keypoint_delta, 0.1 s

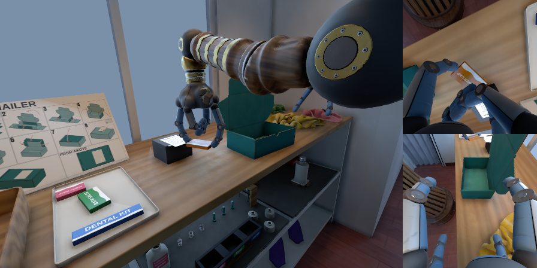R 475 133 855, -62 67 -40, 2 52 85, 195, tips 0 -110 178, 110 0 179, 0 109 179, -109 0 179. L -18 196 567, -1 100 0, -48 0 -88, 0, tips 0 -34 116, 52 1 181, 0 6 145, -45 0 180. Base. Camera 305, -2 30 95, 100 6 0

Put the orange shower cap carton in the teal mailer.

R500500500t500500500i500500500m500501500r500500500 L544494525504501500501501502t500500505i497500499m500505495r504500499 B500500500
